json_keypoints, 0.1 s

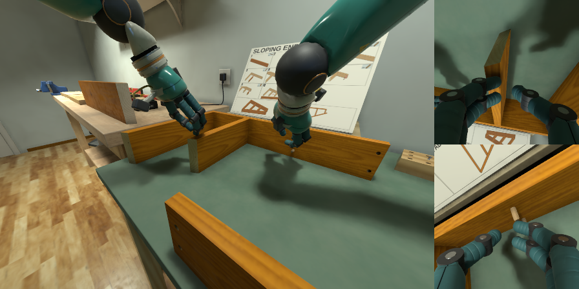R 592 -204 82, 63 -33 -70, -74 -53 -41, 14, tips 0 -15 146, 12 17 146, -12 14 147. L 556 63 120, 29 -39 -87, 64 75 -13, 13, tips 0 16 145, 12 -15 147, -12 -14 146. Base. Head 0 25. Camera 196 1 236, 91 0 -42, 0 -100 0
{"right": {"points": [516.3, -164.0, 165.4, 604.7, -195.1, 88.6, 579.8, -213.1, 74.6], "thumb": [0.0, -15.5, 145.7], "index": [11.5, 16.5, 146.1], "middle": [-11.5, 14.1, 146.5]}, "left": {"points": [521.0, 110.2, 225.1, 566.5, 75.4, 118.4, 545.3, 50.5, 122.5], "thumb": [0.0, 15.5, 145.3], "index": [11.5, -15.1, 146.9], "middle": [-11.5, -14.0, 146.1]}, "base": [0.0, 0.0, 0.000], "head": [0.000, 0.435]}

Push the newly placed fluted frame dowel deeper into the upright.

{"right": {"points": [530.6, -177.3, 163.4, 619.2, -209.5, 87.4, 595.4, -226.9, 73.9], "thumb": [0.0, -15.4, 145.7], "index": [11.5, 13.8, 146.8], "middle": [-11.5, 14.8, 146.4]}, "left": {"points": [521.3, 108.4, 214.3, 568.1, 77.0, 106.5, 543.1, 47.6, 111.3], "thumb": [0.0, 15.9, 145.1], "index": [11.5, -26.1, 151.5], "middle": [-11.5, -15.2, 146.5]}, "base": [0.2, 0.0, 0.000]}
